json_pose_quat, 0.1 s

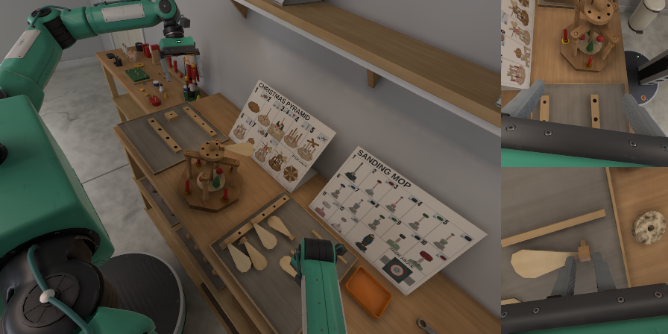R 518 -467 47, 12 -17 -98, -9 -98 16, 25. L 581 284 328, -11 -60 -79, -99 17 1, 110. Base. Camera 181 -432 773, 52 42 -74, 74 -65 14
{"right": {"position": [0.518, -0.467, 0.047], "rotation": [0.083, 0.994, -0.041, 0.062], "gripper": 0.025}, "left": {"position": [0.581, 0.284, 0.328], "rotation": [0.253, 0.611, -0.722, 0.205], "gripper": 0.110}, "base": [0.000, 0.000, 0.000]}

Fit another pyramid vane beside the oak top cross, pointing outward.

{"right": {"position": [0.518, -0.468, 0.042], "rotation": [0.088, 0.994, -0.038, 0.056]}, "left": {"position": [0.579, 0.284, 0.328]}}
